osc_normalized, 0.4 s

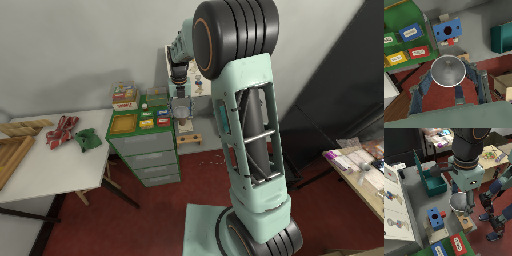R 514 233 242, 0 1 -100, 24 -97 -1, 89. Camera -3 141 731, 65 5 -76, 7 -100 0

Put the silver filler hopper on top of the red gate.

[0.497, -0.001, 0.181, 0.000, 0.000, 0.000, -0.18]
